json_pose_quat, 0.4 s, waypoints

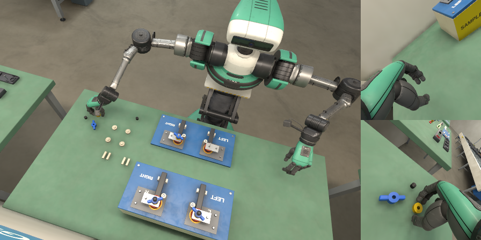R 452 -651 15, 0 -1 -100, 1 -100 1, 33, tips 15 21 125, 23 69 126, 6 70 125, -10 40 66, -22 39 60. L 500 302 153, 1 -1 -100, -100 0 -1, 32, tips 15 -23 124, 24 -70 126, 6 -70 126, -10 -40 66, -21 -39 60. Base. Camera 947 -126 990, -52 -8 -85, -27 96 8
{"right": {"position": [0.452, -0.651, 0.015], "rotation": [0.003, 1.000, 0.003, 0.002], "gripper": 0.033, "thumb": [0.015, 0.021, 0.125], "index": [0.023, 0.069, 0.126], "middle": [0.006, 0.070, 0.125], "ring": [-0.010, 0.040, 0.066], "little": [-0.022, 0.039, 0.060]}, "left": {"position": [0.500, 0.302, 0.153], "rotation": [0.000, 0.708, -0.706, 0.006], "gripper": 0.032, "thumb": [0.015, -0.023, 0.124], "index": [0.024, -0.070, 0.126], "middle": [0.006, -0.070, 0.126], "ring": [-0.010, -0.040, 0.066], "little": [-0.021, -0.039, 0.060]}, "base": [0.000, 0.000, 0.000]}

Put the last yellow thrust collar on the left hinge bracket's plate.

{"right": {"position": [0.453, -0.651, 0.016], "rotation": [0.003, 1.000, -0.003, 0.002], "gripper": 0.007, "thumb": [0.015, 0.029, 0.125], "index": [0.023, 0.059, 0.126], "middle": [0.006, 0.061, 0.125], "ring": [-0.009, 0.040, 0.066], "little": [-0.021, 0.039, 0.059]}, "left": {"position": [0.501, 0.302, 0.153], "thumb": [0.015, -0.022, 0.124], "index": [0.024, -0.069, 0.126], "ring": [-0.009, -0.040, 0.065]}}
